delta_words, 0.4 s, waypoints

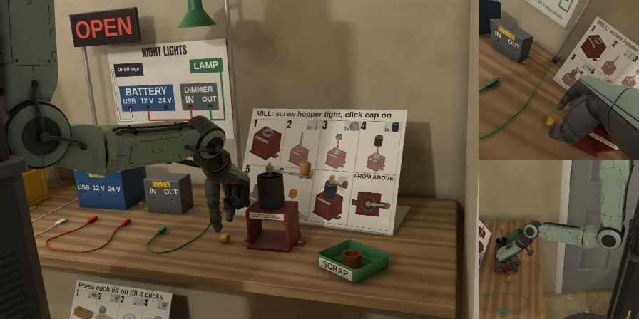R -72 435 1122, -8 100 4, 43 0 90, 23, tips 19 26 149, 20 85 150, 8 52 89, -13 48 79. Camera 494, -2 25 97, 100 8 0

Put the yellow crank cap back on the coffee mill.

R down 11 ccw 1t500501500i500500500m499500501r500501501
